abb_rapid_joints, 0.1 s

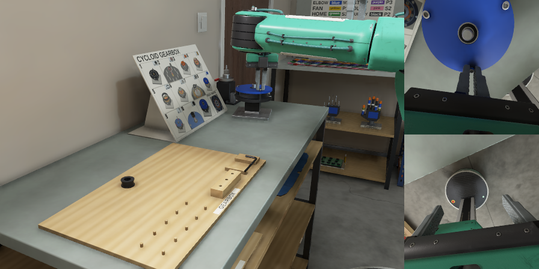R joints 143 42 -100 125 -43 90 -100, 346 -140 377, 0 1 -100, 0 -100 -1, 110. L joints 93 10 -93 79 -86 89 -165, 625 -35 128, 0 1 -100, -80 -60 0, 8. Torso joints 616. Base. Camera -23 1126 403, 59 -74 -33, -78 -62 0
T_ROB_R: MoveAbsJ [142.7,41.9,-99.9,124.9,-43.5,89.6,-100.4], vmax, fine, tool0;
T_ROB_R: g_MoveTo 110.0;
T_ROB_L: MoveAbsJ [93.4,10.2,-93.0,78.8,-86.5,88.5,-164.8], vmax, fine, tool0;
T_ROB_L: g_MoveTo 8.4;
Set_torso [615.6];
Set_base [0.0,0.0,0.0];

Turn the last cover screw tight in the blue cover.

T_ROB_L: MoveAbsJ [93.4,10.2,-93.1,79.0,-86.4,88.6,-162.1], vmax, fine, tool0;
T_ROB_L: g_MoveTo 18.4;
